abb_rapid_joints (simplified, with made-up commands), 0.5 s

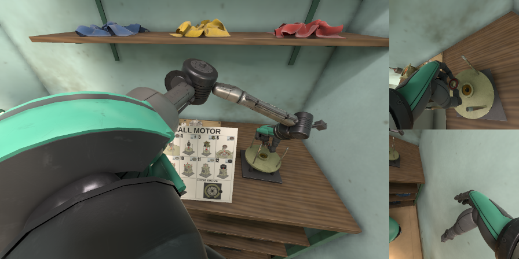R joints 115 104 -59 126 -72 101 -161, 259 -376 481, 0 0 -100, 99 14 0, 96, tips 15 -12 123, 21 106 124, 4 106 125, -13 107 122, -28 104 102. L joints 94 39 -113 88 60 -87 121, 543 264 135, 0 1 -100, -41 -91 -1, 18, tips 17 -24 107, 17 -68 108, 6 -45 63, -10 -43 56, -22 -42 51. Torso joints 410. Base. Head 57 39. Camera 51 72 581, 42 65 -63, 84 -55 -1
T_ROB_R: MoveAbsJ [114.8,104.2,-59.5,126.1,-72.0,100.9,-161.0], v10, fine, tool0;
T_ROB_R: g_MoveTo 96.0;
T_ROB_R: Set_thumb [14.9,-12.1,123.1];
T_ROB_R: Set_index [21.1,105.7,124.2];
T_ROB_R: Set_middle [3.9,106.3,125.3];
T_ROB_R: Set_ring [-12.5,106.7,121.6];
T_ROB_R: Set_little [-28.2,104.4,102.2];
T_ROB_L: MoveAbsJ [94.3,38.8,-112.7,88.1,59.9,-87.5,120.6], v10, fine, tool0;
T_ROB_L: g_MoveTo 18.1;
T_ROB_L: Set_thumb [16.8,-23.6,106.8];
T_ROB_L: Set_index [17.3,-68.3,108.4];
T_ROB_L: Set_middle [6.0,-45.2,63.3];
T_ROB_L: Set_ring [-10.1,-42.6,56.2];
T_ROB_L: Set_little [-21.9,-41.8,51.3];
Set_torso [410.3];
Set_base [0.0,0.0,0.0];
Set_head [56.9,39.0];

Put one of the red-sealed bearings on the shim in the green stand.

T_ROB_R: MoveAbsJ [114.7,104.8,-60.0,126.7,-72.1,100.1,-161.2], v10, fine, tool0;
T_ROB_L: MoveAbsJ [89.3,36.1,-113.2,84.5,57.4,-84.4,122.9], v80, fine, tool0;
T_ROB_L: g_MoveTo 3.0;
T_ROB_L: Set_thumb [15.9,-25.6,105.8];
T_ROB_L: Set_index [17.6,-63.2,106.3];
T_ROB_L: Set_middle [6.0,-45.2,62.7];
T_ROB_L: Set_ring [-10.3,-42.9,56.5];
T_ROB_L: Set_little [-21.3,-41.1,52.1];
Set_torso [414.8];
Set_head [56.8,39.0];
